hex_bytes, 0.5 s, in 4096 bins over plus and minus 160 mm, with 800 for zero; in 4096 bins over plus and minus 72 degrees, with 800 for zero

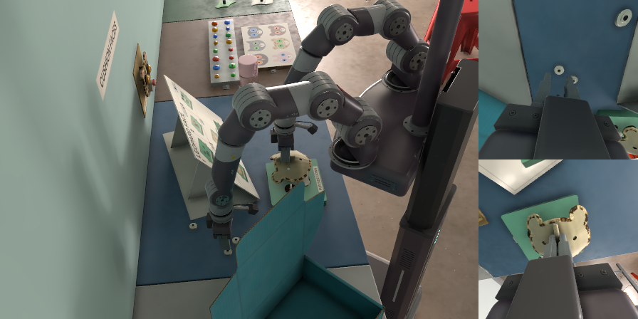R 81 1118 1143, 1 100 1, -1 -1 100, 8. L -115 1164 843, 0 100 0, 8 0 100, 29. Base. Camera 1229, -5 70 71, 100 6 0

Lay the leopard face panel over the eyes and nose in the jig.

7FA65F7FF8028087B7FFF800800800800800800B0F800800800
